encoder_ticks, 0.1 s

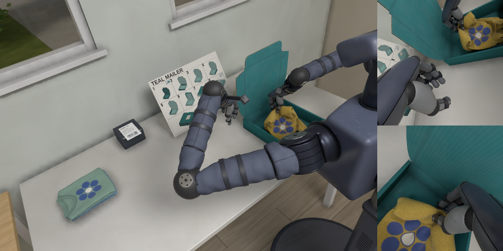R joints 93 29 -95 118 60 -81 82, 475 -31 98, -10 -2 -99, 98 18 -10, 0, tips 18 43 123, 22 57 127, 2 55 125, -12 46 119, -27 50 109. L joints 57 71 -32 125 98 -80 -2, 419 244 212, 0 0 -100, -61 79 0, 26, tips 15 -26 125, 21 -68 125, 4 -68 125, -13 -67 122, -27 -69 109. Torso joints 613. Base. Camera -322 664 902, 74 -24 -63, -41 -90 -14
3101,2381,972,3390,2726,1130,2981,0,18,43,123,22,57,127,2,55,125,-12,46,119,-27,50,109,2696,2860,1682,3475,3162,1136,2029,26,15,-26,125,21,-68,125,4,-68,125,-13,-67,122,-27,-69,109,613,0,0,2048

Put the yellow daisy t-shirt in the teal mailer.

3078,2374,954,3364,2660,1158,2983,0,21,79,101,19,30,114,5,44,119,-12,46,119,-27,50,109,2696,2861,1682,3475,3163,1136,2028,26,15,-26,125,21,-68,125,4,-68,125,-13,-67,122,-27,-69,109,613,0,0,2048
